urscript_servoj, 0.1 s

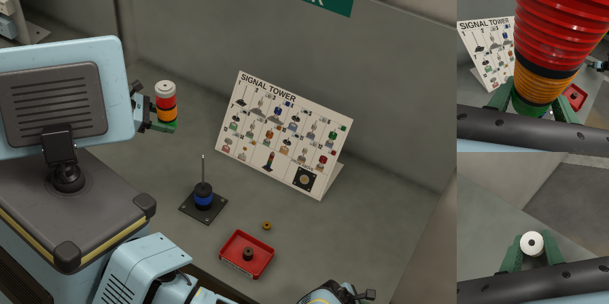R joints 67 71 -91 85 23 -42 93, 498 -597 25, 57 -41 -71, -58 -81 0, 31. L joints 41 38 -19 132 55 -67 9, 465 138 316, 64 -64 -42, -70 -71 1, 56. Torso joints 503. Base. Camera -337 -739 1521, 51 42 -75, 65 -76 3
servoj([1.1670, 1.2398, -1.5823, 1.4874, 0.4038, -0.7288, 1.6156]) # right
rq_move(183) # right
servoj([0.7090, 0.6653, -0.3386, 2.3051, 0.9568, -1.1766, 0.1503]) # left
rq_move(125) # left
set_torso([0.503])
set_base([0.000, 0.000, 0.0000])

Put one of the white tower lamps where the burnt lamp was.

servoj([1.1989, 1.2855, -1.5660, 1.5818, 0.4374, -0.7738, 1.5620]) # right
rq_move(199) # right
servoj([0.7081, 0.6662, -0.3376, 2.3060, 0.9576, -1.1761, 0.1505]) # left
rq_move(143) # left
